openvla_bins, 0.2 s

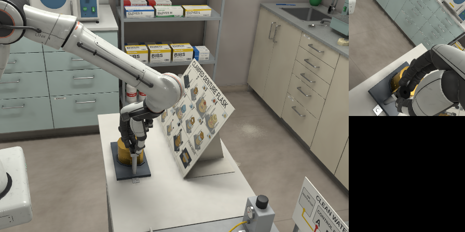R -129 95 1161, -5 85 53, -57 -46 69, 25, tips 22 44 176, 34 90 178, 9 91 178, -14 58 94, -30 55 85. Base. Camera 824, 6 -85 -52

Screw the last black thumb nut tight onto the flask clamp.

128 128 128 127 136 133 12 129 142 123 127 121 126 128 121 125 128 128 126 128 128 126 128 128 128
